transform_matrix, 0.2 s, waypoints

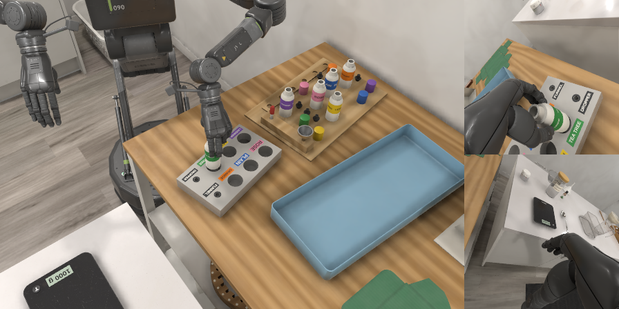R 519 -221 316, 0 0 -100, 100 0 0, 96, tips 15 -12 123, 21 106 124, 4 106 125, -13 107 122, -28 104 102. L 584 167 134, 0 0 -100, -100 -8 0, 38, tips 15 -20 124, 24 -73 125, 6 -73 125, -10 -43 56, -22 -41 51. Base. Camera 1396 43 1081, -62 14 -77, 22 98 0
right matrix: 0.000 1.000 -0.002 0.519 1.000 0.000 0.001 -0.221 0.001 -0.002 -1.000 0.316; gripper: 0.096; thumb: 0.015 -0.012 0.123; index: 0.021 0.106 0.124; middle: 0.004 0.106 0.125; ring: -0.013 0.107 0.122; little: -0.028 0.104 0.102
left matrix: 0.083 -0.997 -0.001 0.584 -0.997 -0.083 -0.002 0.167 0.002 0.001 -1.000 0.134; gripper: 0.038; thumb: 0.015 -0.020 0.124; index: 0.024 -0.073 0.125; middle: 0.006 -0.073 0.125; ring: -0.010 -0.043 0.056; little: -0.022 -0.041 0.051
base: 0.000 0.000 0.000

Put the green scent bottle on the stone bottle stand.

right matrix: 0.000 1.000 -0.001 0.519 1.000 0.000 0.001 -0.221 0.001 -0.001 -1.000 0.316
left matrix: 0.083 -0.997 -0.003 0.582 -0.997 -0.083 0.004 0.169 -0.004 0.002 -1.000 0.134; gripper: 0.023; thumb: 0.016 -0.036 0.121; index: 0.023 -0.064 0.123; middle: 0.006 -0.065 0.123; little: -0.021 -0.041 0.051
base: 0.000 0.000 -0.001
